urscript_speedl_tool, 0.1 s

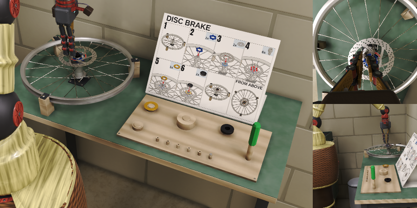R -273 828 1318, 0 100 0, 21 0 98, 12. Base. Camera 969, 3 63 78, 100 -4 0

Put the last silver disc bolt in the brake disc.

speedl(in_tool([-0.212, -0.088, -0.028, 0.00, 0.03, 0.63]), a=5)
rq_move(224)
set_base([0.000, 0.000, 0.00])
